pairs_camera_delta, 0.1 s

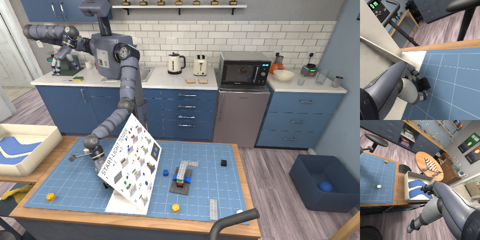R -670 -293 1074, 1 82 57, -58 47 -67, 96, tips 15 -12 123, 21 106 124, 4 106 125, -13 107 122, -28 104 102. L -375 318 920, 0 82 58, -66 -43 62, 22, tips 15 -21 124, 15 -73 125, 6 -43 74, -10 -40 66, -21 -39 59. Base. Camera 819, -1 -82 -57

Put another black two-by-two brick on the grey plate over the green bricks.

R: position x=+0 y=+0 z=+0 thumb thumb_x=+0 thumb_y=+0 thumb_z=+0 | L: position x=+0 y=+1 z=+0 rotation rx=-0.1 ry=+0.0 rz=+0.0 grip=-4 thumb thumb_x=+0 thumb_y=-2 thumb_z=+0 index index_x=+0 index_y=+4 index_z=+1 middle middle_x=+0 middle_y=+0 middle_z=+0 ring ring_x=+0 ring_y=+0 ring_z=+1 little little_x=+0 little_y=+0 little_z=+0 | base forward=+0 left=+0 turn_left=+0.0
